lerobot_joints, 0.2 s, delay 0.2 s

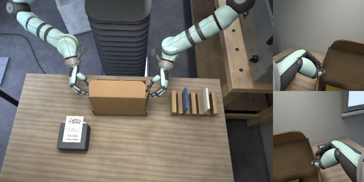R joints 27 43 -51 112 10 -56 143, 490 -98 177, 40 71 -58, 87 -49 0, 9, tips 14 28 105, 17 52 107, 3 47 105. L joints 68 61 -106 114 144 59 -11, 489 155 177, 41 -71 -58, -87 -49 -1, 9, tips 13 -29 104, 14 -52 107, 4 -49 105. Torso joints 365. Camera 822 108 977, -39 -1 -92, -4 100 1
{"right_j1.pos": 27.1, "right_j2.pos": 43.1, "right_j3.pos": -51.0, "right_j4.pos": 111.6, "right_j5.pos": 10.4, "right_j6.pos": -56.3, "right_j7.pos": 143.1, "right_grip.pos": 11, "right_thumb_x.pos": 13.9, "right_thumb_y.pos": 27.8, "right_thumb_z.pos": 105.2, "right_index_x.pos": 17.3, "right_index_y.pos": 52.4, "right_index_z.pos": 107.5, "right_middle_x.pos": 3.1, "right_middle_y.pos": 46.5, "right_middle_z.pos": 105.4, "left_j1.pos": 68.1, "left_j2.pos": 60.6, "left_j3.pos": -106.4, "left_j4.pos": 113.6, "left_j5.pos": 143.8, "left_j6.pos": 58.8, "left_j7.pos": -10.6, "left_grip.pos": 11, "left_thumb_x.pos": 13.3, "left_thumb_y.pos": -28.8, "left_thumb_z.pos": 104.5, "left_index_x.pos": 13.6, "left_index_y.pos": -51.6, "left_index_z.pos": 106.7, "left_middle_x.pos": 3.8, "left_middle_y.pos": -48.6, "left_middle_z.pos": 105.0, "t1.pos": 365.1}

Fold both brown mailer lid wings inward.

{"right_j1.pos": 33.1, "right_j2.pos": 48.6, "right_j3.pos": -57.2, "right_j4.pos": 109.7, "right_j5.pos": 13.9, "right_j6.pos": -40.6, "right_j7.pos": 135.1, "right_grip.pos": 54, "right_thumb_x.pos": 11.9, "right_thumb_y.pos": 8.4, "right_thumb_z.pos": 103.7, "right_index_x.pos": 18.0, "right_index_y.pos": 68.5, "right_index_z.pos": 103.4, "right_middle_x.pos": 3.2, "right_middle_y.pos": 64.2, "right_middle_z.pos": 105.8, "left_j1.pos": 67.8, "left_j2.pos": 62.3, "left_j3.pos": -105.4, "left_j4.pos": 110.9, "left_j5.pos": 139.5, "left_j6.pos": 41.8, "left_j7.pos": -4.5, "left_grip.pos": 54, "left_thumb_x.pos": 12.4, "left_thumb_y.pos": -8.4, "left_thumb_z.pos": 103.3, "left_index_x.pos": 15.8, "left_index_y.pos": -68.2, "left_index_z.pos": 102.9, "left_middle_x.pos": 3.7, "left_middle_y.pos": -64.1, "left_middle_z.pos": 104.8, "t1.pos": 364.5}
